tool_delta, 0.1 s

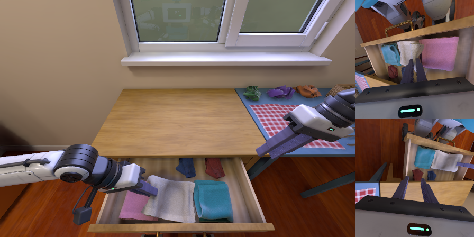R 281 348 196, -33 94 0, -94 -33 0, 42. L -89 479 120, 48 88 0, -88 48 1, 10. Base. Head 0 45. Camera 1289, 0 71 71, 100 0 0

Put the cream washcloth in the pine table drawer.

R500500500500500500500 L501497501498500500496 B500500500
